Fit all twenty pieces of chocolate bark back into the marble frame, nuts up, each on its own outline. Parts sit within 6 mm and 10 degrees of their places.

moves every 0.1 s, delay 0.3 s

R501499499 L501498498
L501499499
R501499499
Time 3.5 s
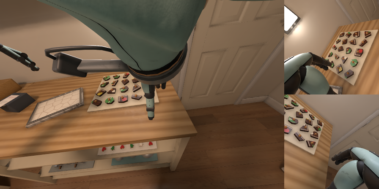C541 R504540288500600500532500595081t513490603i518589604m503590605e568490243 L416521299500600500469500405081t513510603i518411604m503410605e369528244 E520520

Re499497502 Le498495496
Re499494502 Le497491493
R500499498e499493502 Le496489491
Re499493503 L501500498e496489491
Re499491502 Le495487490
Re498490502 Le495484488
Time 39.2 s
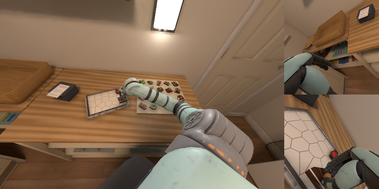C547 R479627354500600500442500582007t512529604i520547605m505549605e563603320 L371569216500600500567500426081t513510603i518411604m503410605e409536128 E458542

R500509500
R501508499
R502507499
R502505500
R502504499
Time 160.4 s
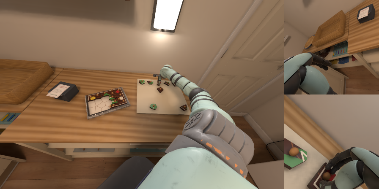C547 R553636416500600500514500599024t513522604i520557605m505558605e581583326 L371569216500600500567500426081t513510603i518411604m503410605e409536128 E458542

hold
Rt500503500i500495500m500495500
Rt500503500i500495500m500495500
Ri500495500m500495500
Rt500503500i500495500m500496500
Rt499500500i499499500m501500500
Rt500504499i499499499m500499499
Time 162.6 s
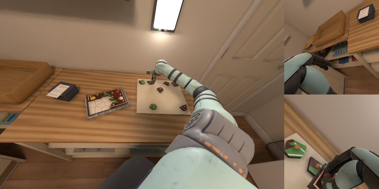C547 R531622402500600500502500600008t513528604i519548605m506548604e583581325 L371569216500600500567500426081t513510603i518411604m503410605e409536128 E458542

R454499468499493500500
R455498468499493500500
R455498468500493501500
R455498469500493501500
R455499469500493500500
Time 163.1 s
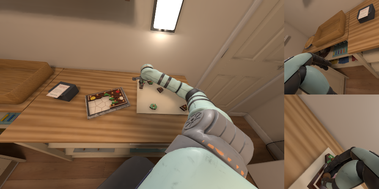C547 R506622385501600500489500599008t513528604i519548605m506548604e573588328 L371569216500600500567500426081t513510603i518411604m503410605e409536128 E458542

R455499468500493500500
R454498468499492501500
R455498469499493501500
R456498469500493500500
R456498469500493500500
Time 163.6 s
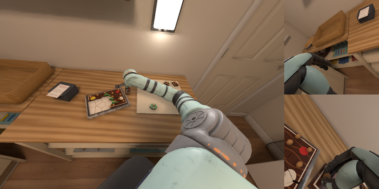C547 R480622367500600501476499597008t513528604i519548605m506548604e556595329 L371569216500600500567500426081t513510603i518411604m503410605e409536128 E458542

R455499469500493501500
R456500469500493501500e461501494
R457500469500493500500e461499493
R459501471500493500500e463499491
R462503473499494501500e467499490
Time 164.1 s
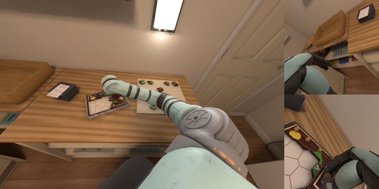C547 R455623350500600500464500593008t513528604i519548605m506548604e534598326 L371569216500600500567500426081t513510603i518411604m503410605e410536128 E458542

R470505479500495501500e475498492
R479507485500496501500
R489507491
R495505496
R499502498
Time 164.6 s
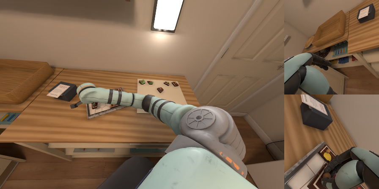C547 R434625337501600500453500588008t513528604i519548605m506548604e518598322 L371569216500600500567500426081t513510603i518411604m503410605e410537129 E458542

hold
hold
hold
hold
hold
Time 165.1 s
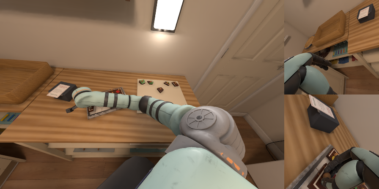C547 R432628335500600500453500588008t513528604i519548605m506548604e517598321 L371569216500600500567500426081t513510603i518411604m503410605e410537128 E458542

R502499501
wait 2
R502498500
hold
R501499499500499500500
R501502499500498500500m499496499
R501506499500498500500
R501508500
R501509500
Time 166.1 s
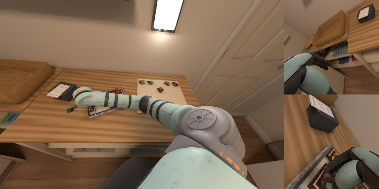C547 R432628335500600500452500588008t513528604i519548605m506548604e517598321 L371569216500600500567500426081t513510603i518411604m503410605e410537128 E458542

R501509499
R501507499
R501505500
R501503499
R500502497
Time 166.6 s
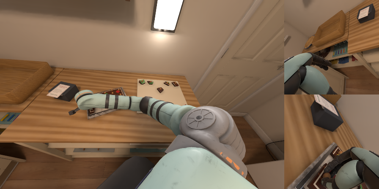C547 R432633335500600500450500587008t513528604i519548605m505548605e518599320 L371569216500600500567500426081t513510603i518411604m503410605e410537128 E458542

R500501497
hold
R501499499
hold
hold
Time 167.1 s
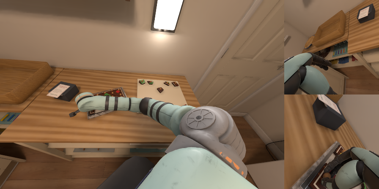C547 R431635334500600500451500587008t513528604i519548605m505548605e518600319 L371569216500600500567500426081t513510603i518411604m503410605e410537128 E458542

Rt500504499i500498499m500498499
Rt501500500i500499500m500499500
Rt500499500i500501500m500501500
Rt500498500i500502500m500502500
Rt500498500i500503500m500503500
Rt500497500i500503500m500503500
Rt500493500i500509500m500508500
Rt500492500i500510500m500509500
Rt500492500i500509500m500509500
R502498500t500494500i500506500m500504500
R502496500t500499500
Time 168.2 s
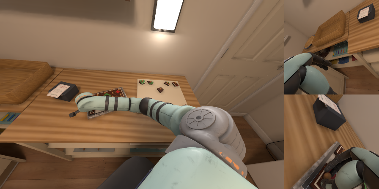C547 R431635334500600500450500587019t513523604i520554605m505555605e517600319 L371569216500600500567500426081t513510603i518411604m503410605e410537129 E458542

R501491500t500502500m500501500
R502485501t501508500i500498500m500498500
R504478501t500502500i500499500
R511476505500501500500t500502500i500496500m500497500e505494507
R520479510500503500500t500502500i500499500
